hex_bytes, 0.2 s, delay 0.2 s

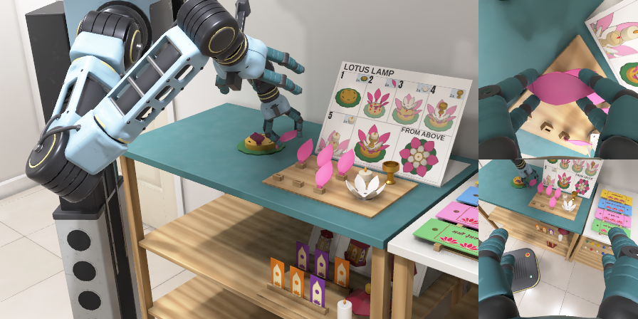R 21 280 1027, 33 57 75, 93 -5 -37, 112, tips 19 -66 131, 19 66 131, -19 66 131, -19 -66 131. L 108 636 1693, 36 93 12, 93 -37 6, 45, tips 19 31 131, 19 -31 131, -19 -31 131, -19 31 131. Base. Camera 739, -2 38 92, 100 6 0

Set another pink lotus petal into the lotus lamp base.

7FB8067FE80080080000080080080080080080080080080080080080099B7557A46A468BA0DB99800800800800800800800800800800800800800800800
